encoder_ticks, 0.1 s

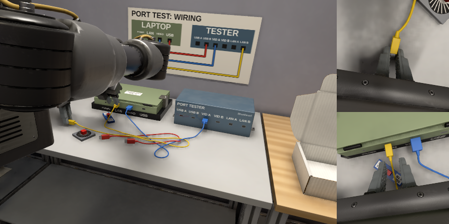R joints 79 -12 -90 77 -71 -44 150, 562 152 83, 56 22 -80, 35 -94 -1, 24. L joints 96 39 -123 125 -57 -14 101, 409 247 21, 4 -10 -99, -93 -36 0, 12. Torso joints 764. Base. Camera -66 -561 476, 75 52 -42, 59 -81 6
2945,1913,1025,2929,1235,1545,3751,24,3138,2495,649,3473,1401,1891,3203,12,764,0,0,2048

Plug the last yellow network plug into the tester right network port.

2939,2004,1054,3011,1263,1590,3703,26,3175,2498,663,3499,1379,1919,3229,0,764,0,0,2048
